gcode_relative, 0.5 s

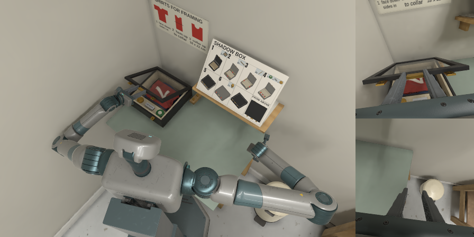R 392 -497 160, 31 -15 -94, -42 -91 1, 42. L 641 272 276, 80 -39 -46, -44 -90 0, 50. Base. Camera -207 -286 1565, 46 19 -87, 23 -97 -9

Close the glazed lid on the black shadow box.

T2 G91 G1 X-13.4 Y6.3 Z-26.1 A-0.5 B-1.1 C0.0 S45.8
